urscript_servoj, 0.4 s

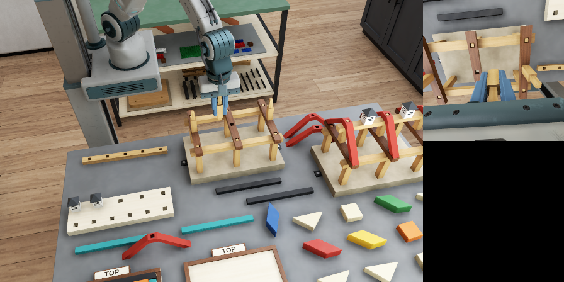R joints 46 35 -23 86 14 61 19, 328 -497 1095, 0 -1 -100, -100 1 0, 17. Torso joints 611. Base. Camera 169 -1289 1816, 11 68 -73, 98 -20 -4
servoj([0.8035, 0.6131, -0.4024, 1.5032, 0.2520, 1.0724, 0.3248])
rq_move(215)
set_torso([0.611])
set_base([0.000, 0.000, 0.0000])

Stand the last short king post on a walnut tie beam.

servoj([0.7252, 0.6327, -0.3885, 1.5140, 0.2581, 1.0420, 0.4084])
rq_move(254)
set_base([0.000, 0.000, 0.0004])
